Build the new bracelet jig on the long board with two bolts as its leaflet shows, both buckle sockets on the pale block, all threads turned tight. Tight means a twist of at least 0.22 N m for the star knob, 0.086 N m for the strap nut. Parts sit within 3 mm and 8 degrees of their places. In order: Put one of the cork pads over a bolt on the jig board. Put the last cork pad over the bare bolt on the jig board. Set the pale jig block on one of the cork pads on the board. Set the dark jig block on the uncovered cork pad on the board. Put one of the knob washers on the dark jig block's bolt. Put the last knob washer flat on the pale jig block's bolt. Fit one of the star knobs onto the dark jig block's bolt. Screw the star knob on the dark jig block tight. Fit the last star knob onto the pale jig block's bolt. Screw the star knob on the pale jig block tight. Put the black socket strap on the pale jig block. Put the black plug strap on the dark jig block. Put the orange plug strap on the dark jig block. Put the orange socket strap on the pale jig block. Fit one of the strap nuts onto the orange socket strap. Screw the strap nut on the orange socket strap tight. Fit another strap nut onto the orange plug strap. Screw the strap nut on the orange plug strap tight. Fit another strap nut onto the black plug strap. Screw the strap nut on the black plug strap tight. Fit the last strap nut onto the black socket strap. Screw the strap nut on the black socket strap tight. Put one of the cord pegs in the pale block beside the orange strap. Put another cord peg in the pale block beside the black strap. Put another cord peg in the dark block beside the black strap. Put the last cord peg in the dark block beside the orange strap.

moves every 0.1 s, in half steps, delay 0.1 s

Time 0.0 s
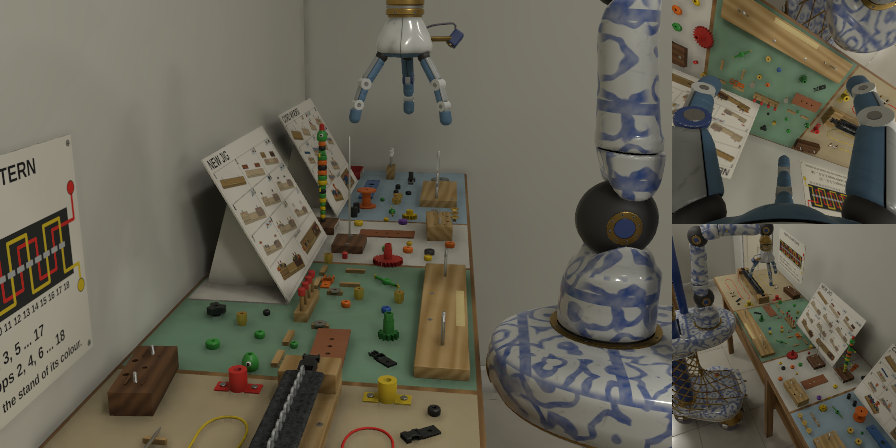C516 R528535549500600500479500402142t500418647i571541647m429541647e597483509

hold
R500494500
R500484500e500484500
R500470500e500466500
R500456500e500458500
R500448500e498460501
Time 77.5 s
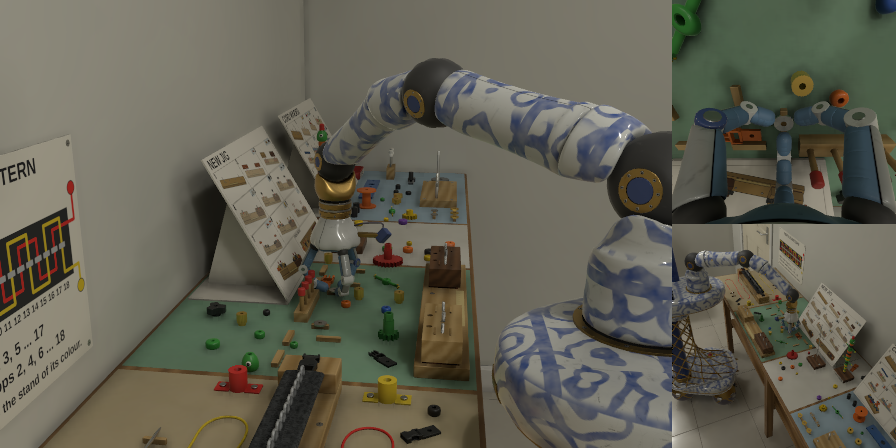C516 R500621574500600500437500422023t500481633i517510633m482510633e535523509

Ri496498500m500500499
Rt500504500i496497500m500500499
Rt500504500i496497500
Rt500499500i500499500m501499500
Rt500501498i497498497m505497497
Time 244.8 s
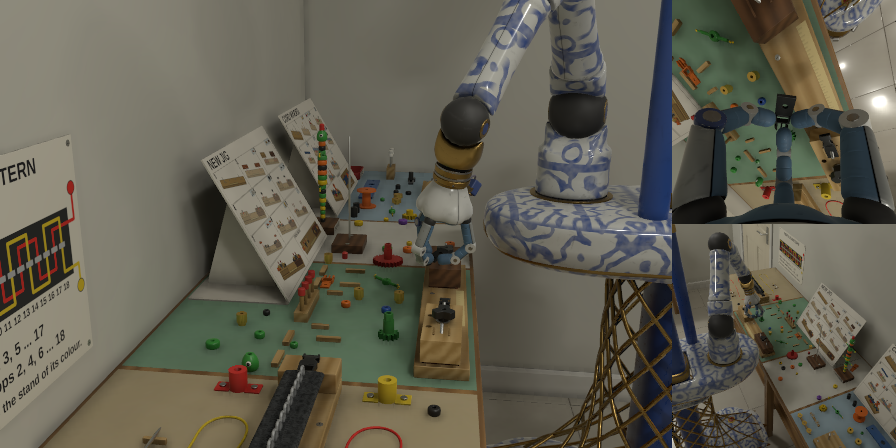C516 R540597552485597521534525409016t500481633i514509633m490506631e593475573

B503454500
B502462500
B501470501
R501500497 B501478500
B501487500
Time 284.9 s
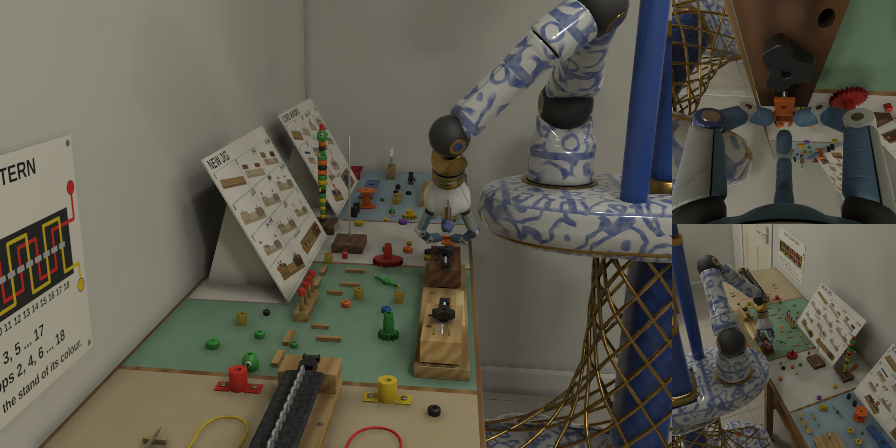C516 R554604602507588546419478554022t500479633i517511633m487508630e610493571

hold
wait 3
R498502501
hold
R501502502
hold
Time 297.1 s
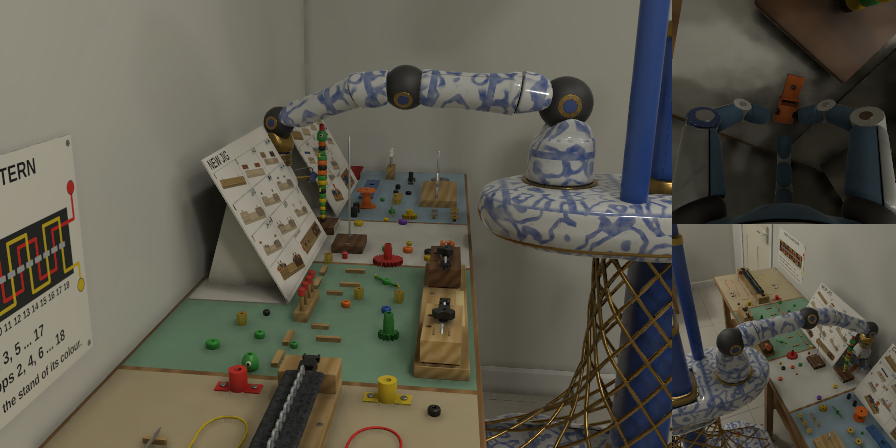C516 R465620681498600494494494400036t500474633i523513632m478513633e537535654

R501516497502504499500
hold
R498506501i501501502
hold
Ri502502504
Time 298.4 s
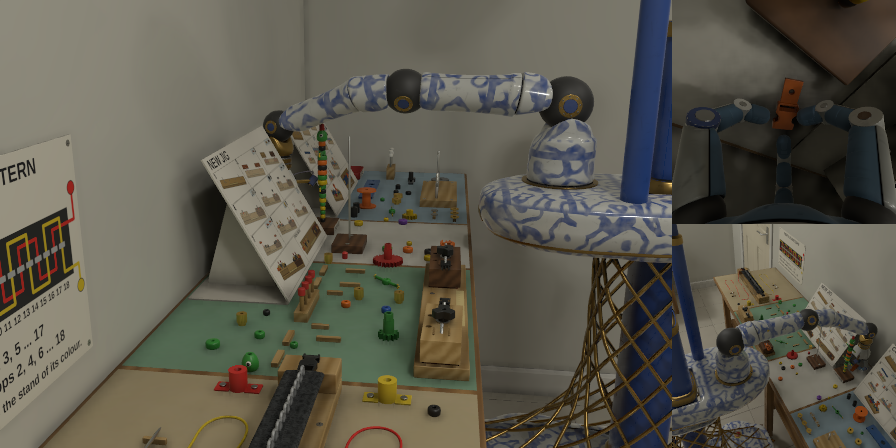C516 R465622680499600494492494401035t500474633i521512631m478513633e537537653

R499500498i505504505
R499500498500502500500i505503505
R499502498i502500501
R499502498500502500500i498498498
R499506498i497498497
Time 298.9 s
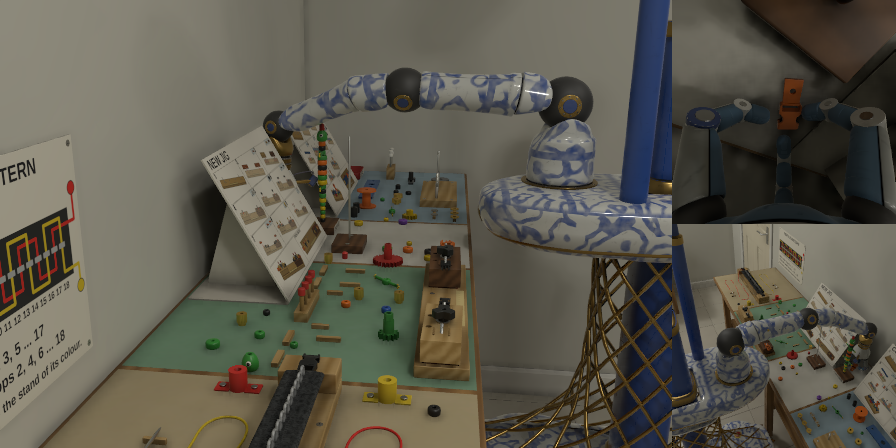C516 R465622680499600495490494401038t500474633i525515636m478513633e537536653

hold
Ri499499498
hold
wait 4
Rt500504500i496498500m504498500
Rt500505500
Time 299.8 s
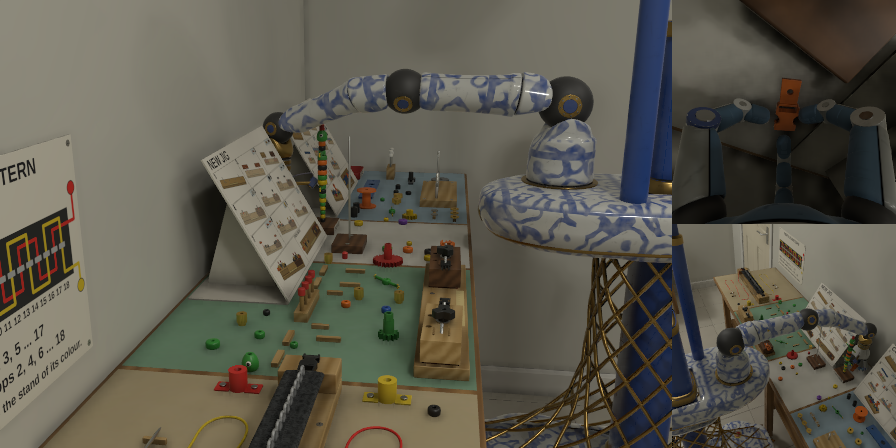C516 R464623680499600495489494401036t500474633i523513632m478513633e537537653

Ri496498500m504498500
Rt500503500i496498500m504497500
Rt500503500i496497500m504497500
Rt500503500i496497500m504497500
Rt500504500i496497500m505498500
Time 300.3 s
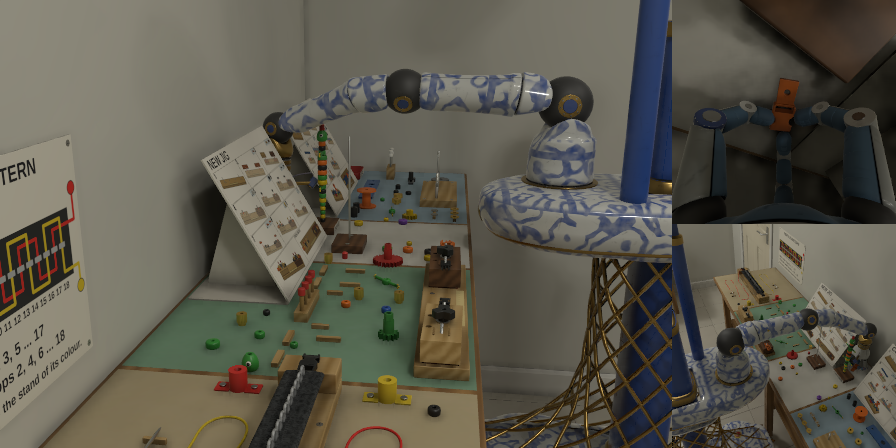C516 R464623680499600495489494401022t500480633i517510633m484509633e537537653

Rt500499500i501500500m505498500
Rm505498500
Rt500501499i498499499m501499499
Rt500506497i492496496m505497496
Rt500510495i488493492m508495492
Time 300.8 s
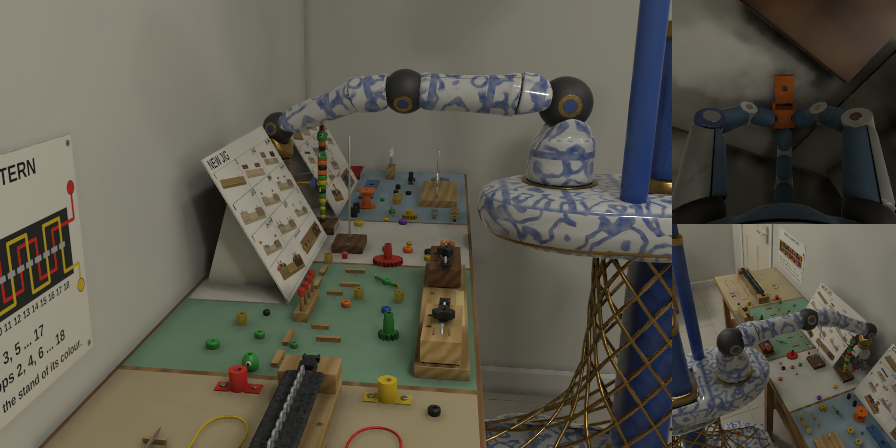C516 R464623680499600495489494401017t500481633i516509633m489506632e537537653

Rt500509494i487493491m511494491
Ri488493492m510494493
Rt500509494m508495495
hold
hold
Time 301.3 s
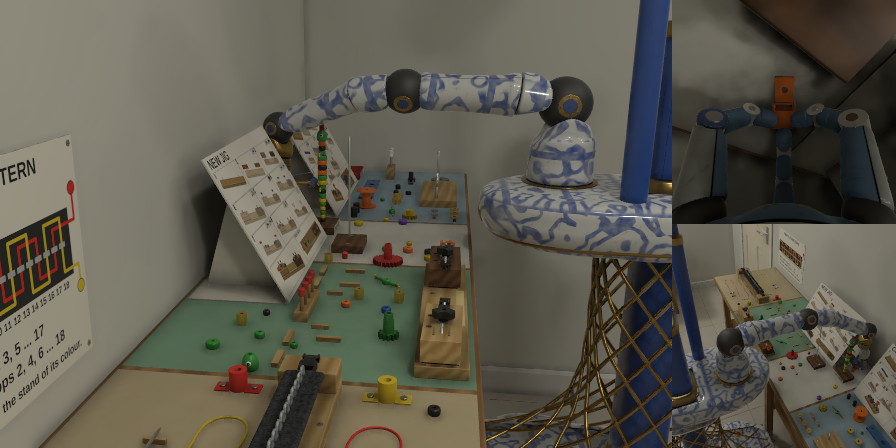C516 R464622680499600495489495401013t500483632i513508632m491505630e537537653

R501490502498496501500
R502478504496492502500
R502476504496486502500t500504497i493495494m507498496e501488502
R503482505496482502500t500501500i497498498m503500499e501494502
R501486506499478503500t500499500i499499499m501501500
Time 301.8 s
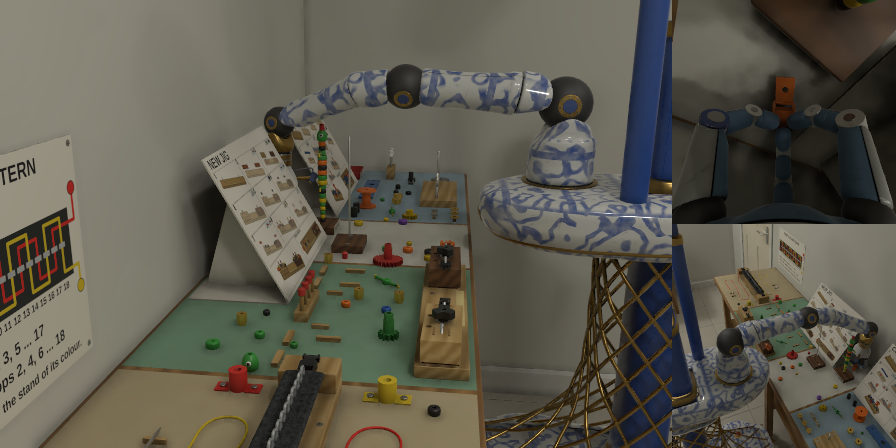C516 R465619680498600492498492400010t500485631i512506631m490505631e537534653

R501484506499478503500
R500474509497478504500
R500462513498476505500t500501500
R495444518502476508500t500501500
R492426521503478512500
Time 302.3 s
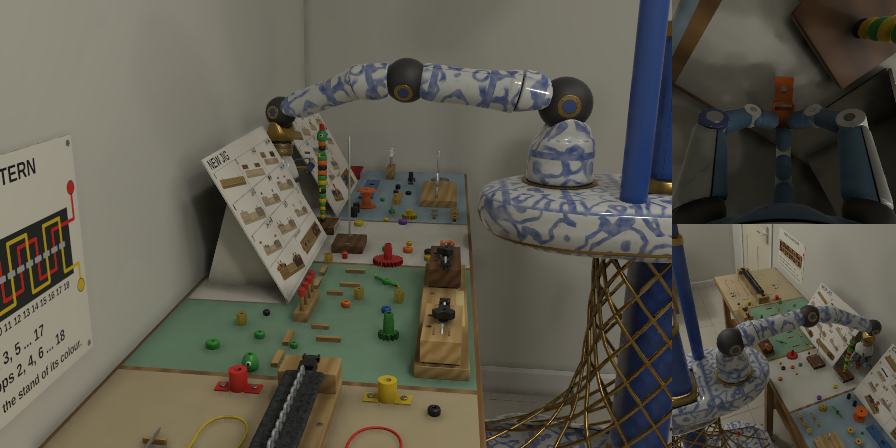C516 R464611683496599490520491402011t500485631i512506631m490505631e539527655

R494420525504482509500i498499499
R498418523505484506500m501501500
R500418522506488504500
R503418521506492504500
R504418518506494504500
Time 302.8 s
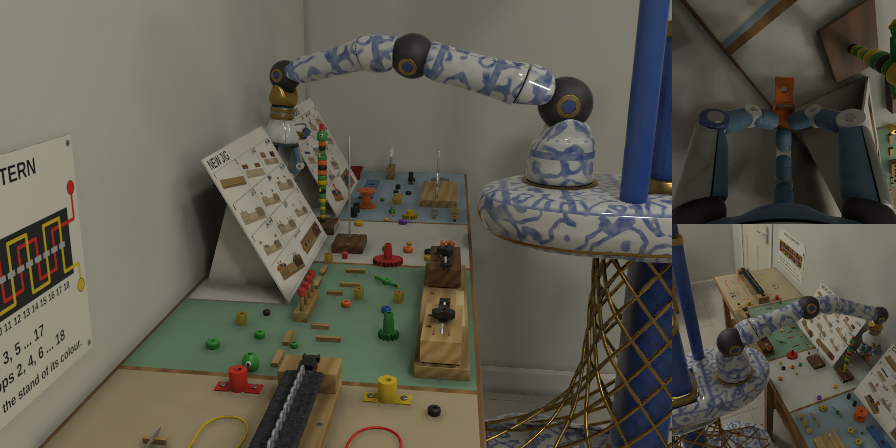C516 R463588690489599494535498406011t500485631i512507631m490505631e542515657

R506418517505494502500
R511418515504496500500
R520420510e514464493
R533422504502502499500
R544428499501504497500m502501500
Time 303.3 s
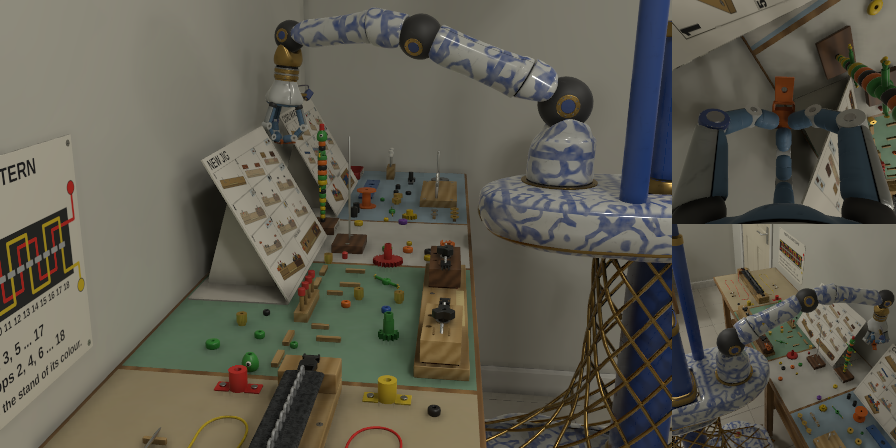C516 R467566694488599498538503408011t500485631i512507631m490505631e547503655

R563434497499504498500
R583440493497504499500m502501499
R596446487i497500498m503501499
R600454483499502498500e575418458
R603470466500498496500
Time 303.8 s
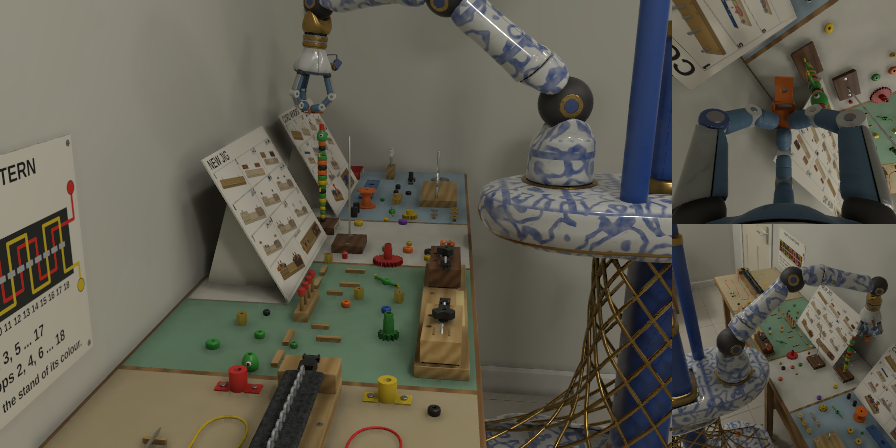C516 R488549691487599497535502406011t500485631i512507631m490505631e565479645

R606484447503496492500
R606494434504492489500
R601504428504490489500
R594514419504488489500
R588520411504488489500
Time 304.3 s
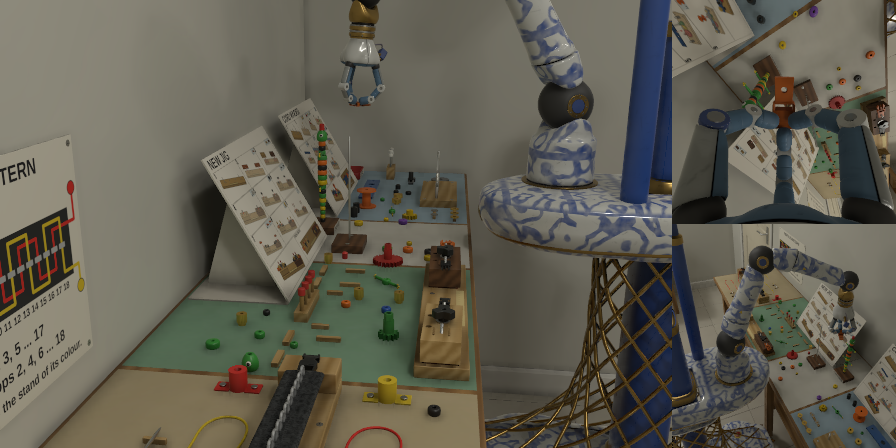C516 R517547675492600499541502409011t500485631i512507631m491506631e593462637

R571530404502486490500
R557542397500482491500
R546550392501480493500
R535554392500482496500
R531558392498482496500
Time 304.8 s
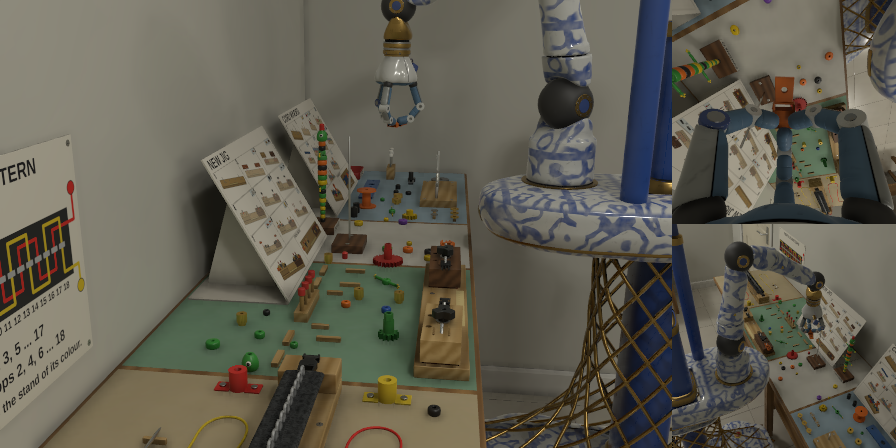C516 R533558647498600501554501416011t500485631i512507631m491506631e607459637

R524560393498482496500
R518564394498482496500m502499498
R513568396497482499500e466512448
R504570401498484501500
R498572403498484501500
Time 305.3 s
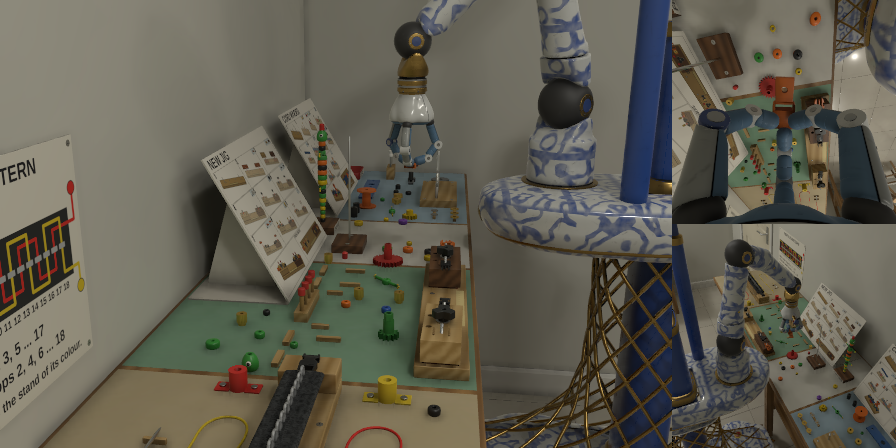C516 R539576618501600500568500427011t500485631i512507631m490506631e599462625

R495566416498486501500
R495556429498490501500
R496540449498492501500
R496524469
R498512486496498502500
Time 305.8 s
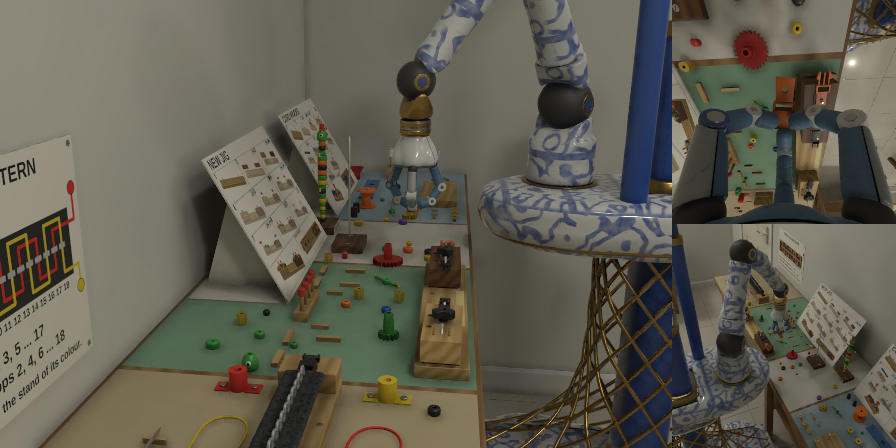C516 R538590599501600501575500434011t500485631i512507631m490506631e590468613

hold
hold
hold
Rt500499500
B500503500
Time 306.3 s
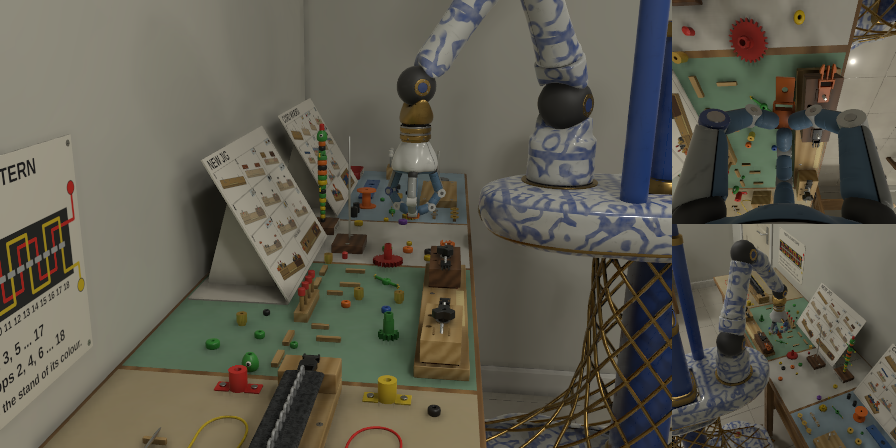C516 R537591598500600499575499434011t500485631i512507631m490506631e589468613

B499508500
B498513500
R501500497i497500499 B498517500
Rt500501500i498499499m502499499 B497521500
B497525500
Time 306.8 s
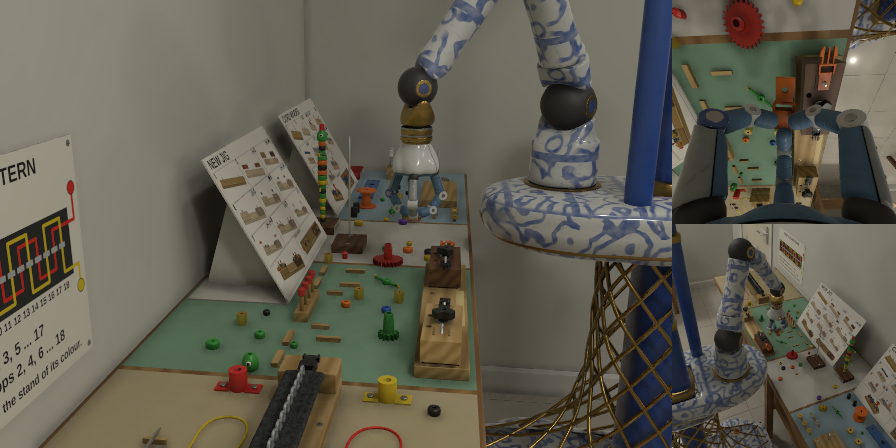C516 R537591590500600499575499434011t500484631i512507631m490506631e589468605

B497528500
B496531500
B495535499
B495538499
B495539500
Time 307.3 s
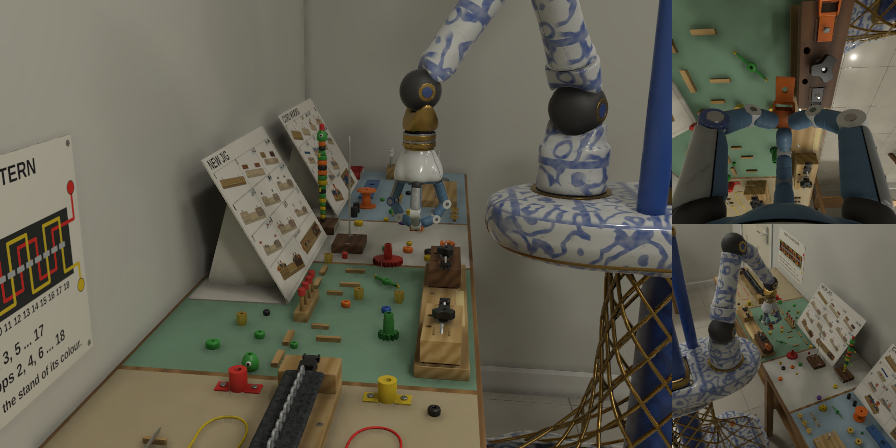C516 R537591572500600499575499434011t500485631i512507631m490506631e589468587

B495542500
B494544500
B494545500
B494546500
B494546500
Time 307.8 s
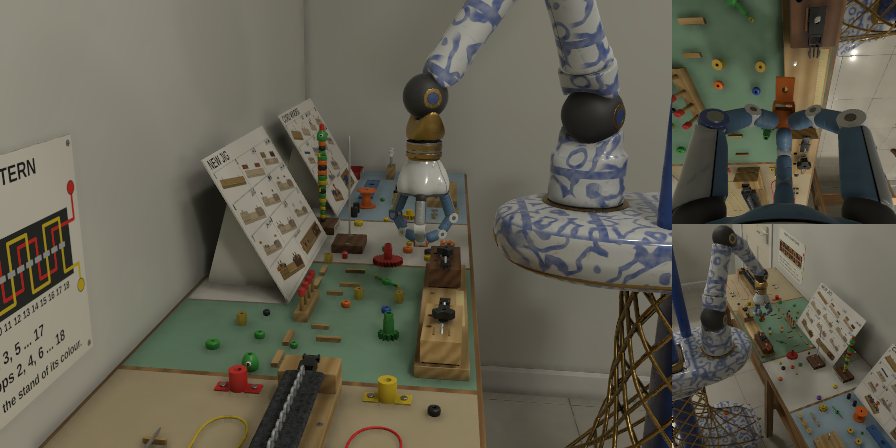C516 R536591547500600499575499434011t500485631i512507631m490506631e588468562

B494546500
B494545500
B494544499
B495543499
B495542500
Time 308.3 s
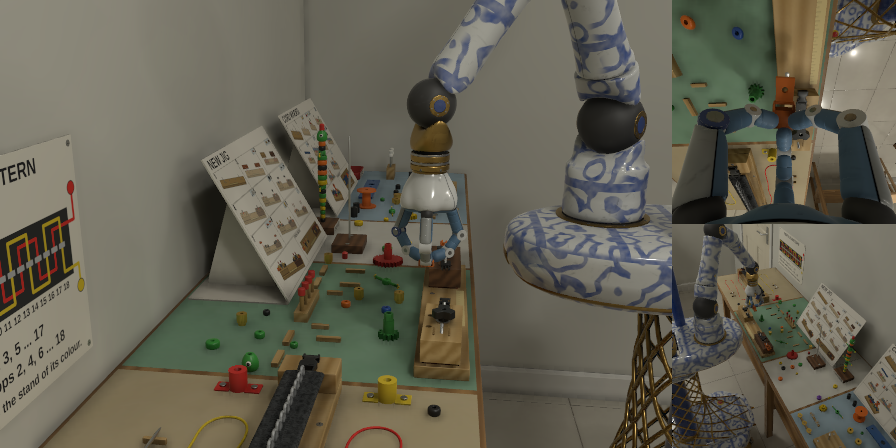C516 R535591522500600499575499434011t500485631i512507631m490506631e587468537

B495539500
B495537500
B496534500
B496532500
B496527500
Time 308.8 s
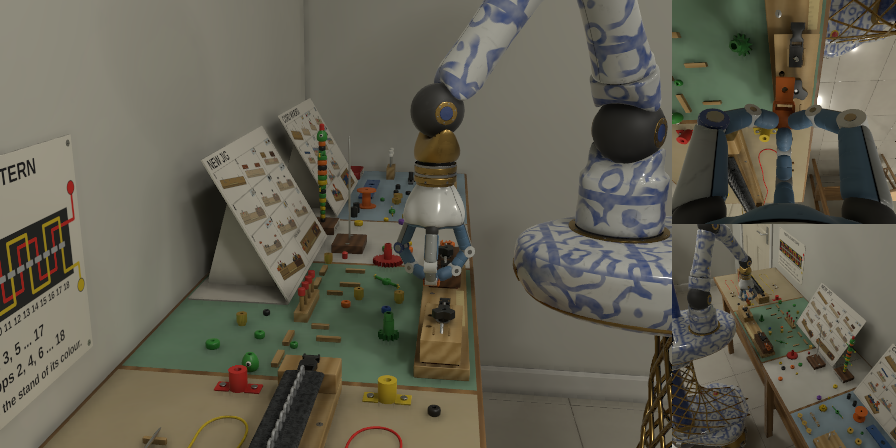C516 R535592502500600499575499434011t500485631i512507631m490506631e587468517

R501498502 B497524500
B498520500
B498516499
B498512500
B499508500
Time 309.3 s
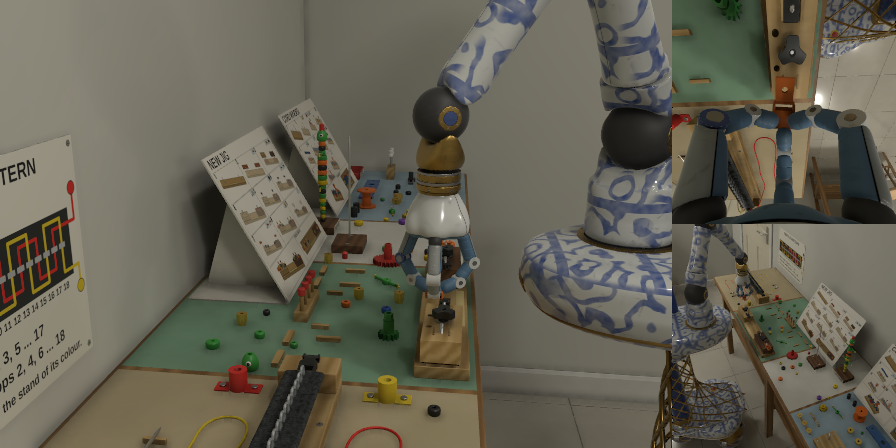C516 R535591492500600499575499434011t500485631i512507631m490506631e587468506

hold
hold
hold
hold
hold
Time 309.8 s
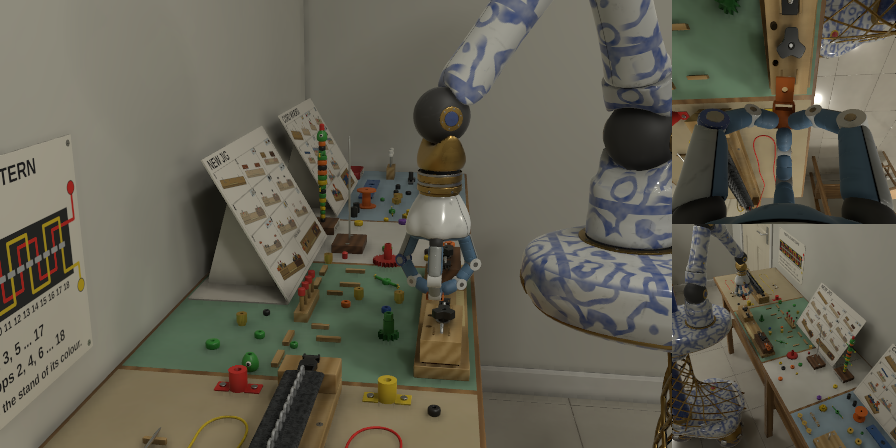C516 R534591491500600499575499434011t500485631i512507631m490506631e587468505

hold
R506522499
R510542497
R510540497
R506526499
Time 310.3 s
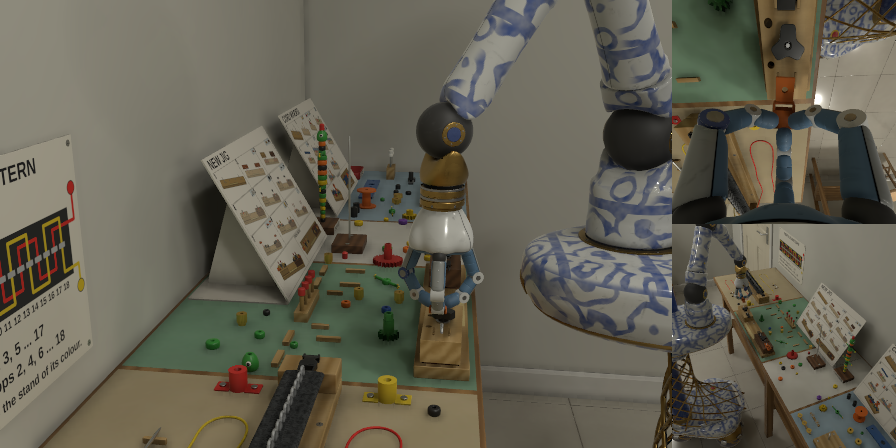C516 R536598490500600499575499434011t500485631i512507631m490506631e583470503

R504512500
hold
R500500500
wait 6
R499500498
hold
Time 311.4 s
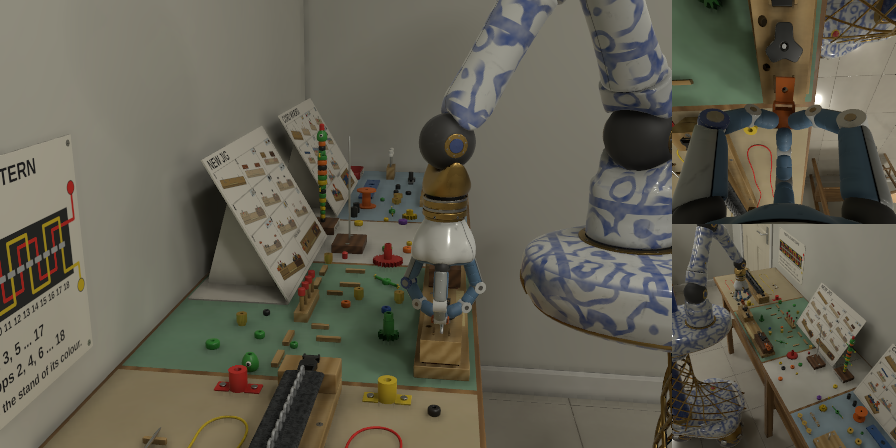C516 R536600490500600499575499434011t500485631i512507631m490506631e582471503

hold
R500498500t500501499
hold
R499500498500498500500
R501510493501492497500
R502518490503486496500
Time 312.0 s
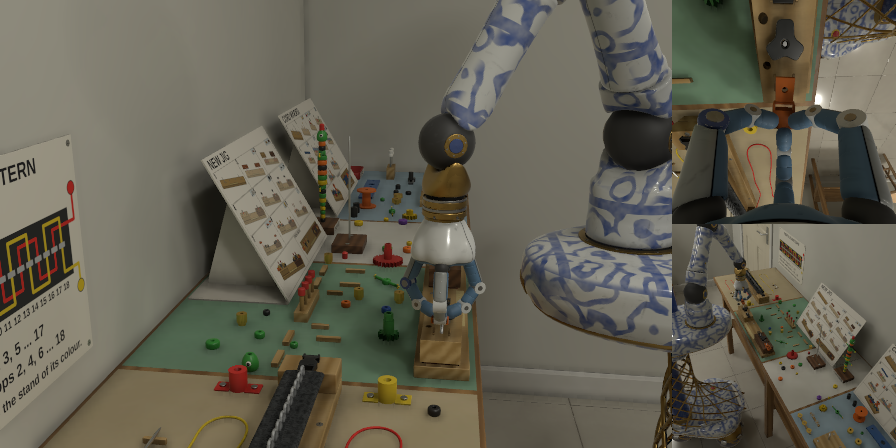C516 R536601489501600500577499436011t500485631i512507631m490506631e581472502

R501518493503490496500
R501514497
R500512500
R500510500
hold
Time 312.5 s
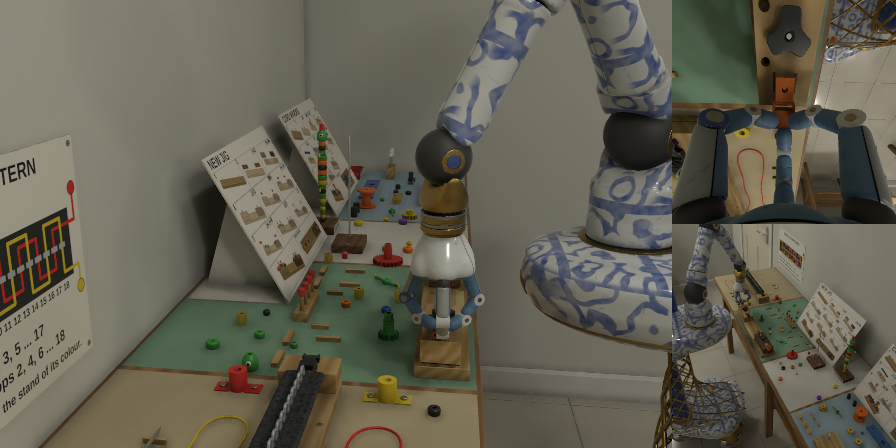C516 R537605489503600501580499440011t500485631i512507631m490506631e578474500

hold
R500500500i497500499
hold
hold
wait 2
R500504500
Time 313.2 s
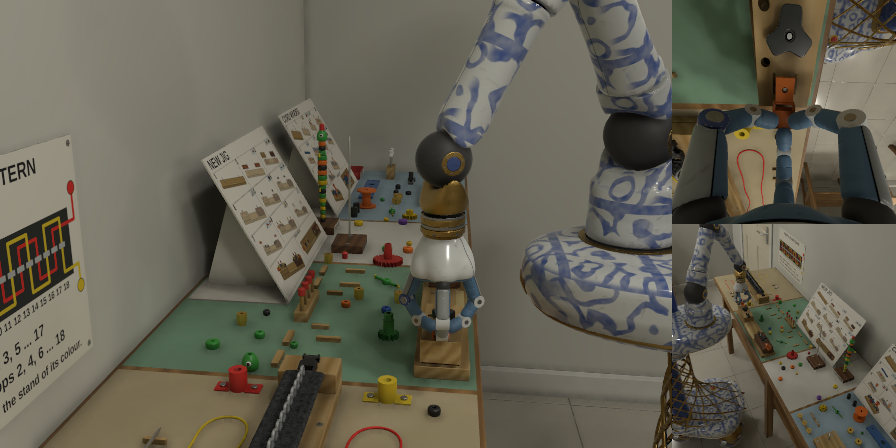C516 R537605489503600501580499439011t500485631i512507631m490505631e578474500

R500508500
R500510500
R500508500
R499508498
R499506498
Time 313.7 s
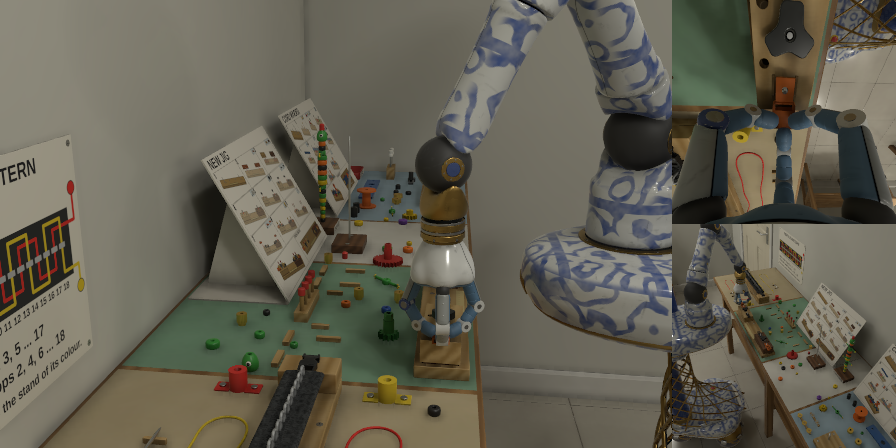C516 R537607489503600501580499440011t500485631i512507631m490505631e577476499

hold
hold
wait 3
Ri499500499m501500499
Rt500501500i499500500m501500500
Rt500499500i501501500m499501500
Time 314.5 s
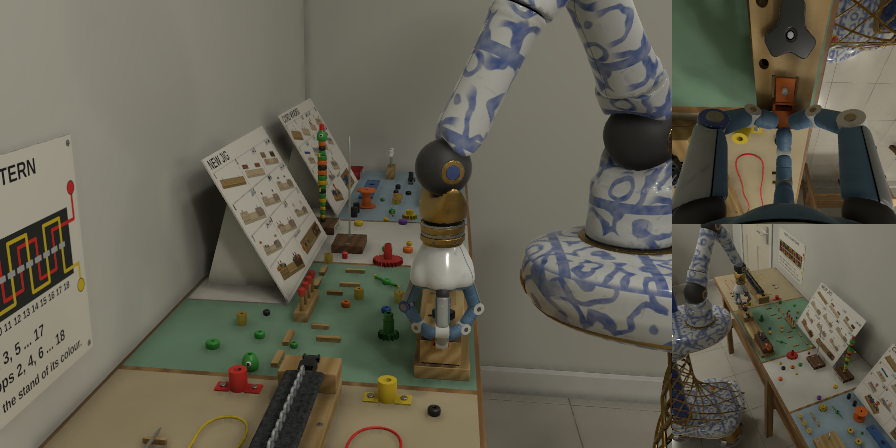C516 R536608488503600501580499439011t500485631i512507631m490505631e576476499

Rt500498500i502501500m498501500
Rt500497500i503501500m497502500
R499500498t500496500i503502500m497502500
Rt500490502i508504501m490506501
Rt500488502i508504501m490506501
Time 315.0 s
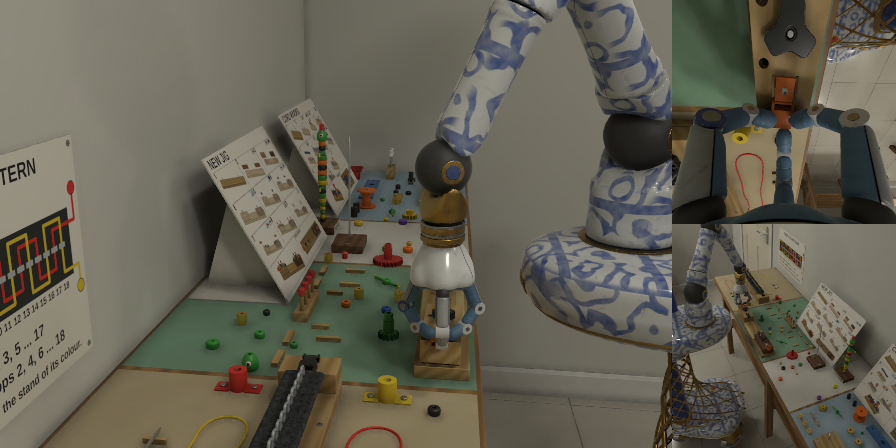C516 R536608488503600501580499439018t500481631i515509631m487507631e576476499

Ri506504501
Rt500499500i503502501
hold
Rt500503500
hold
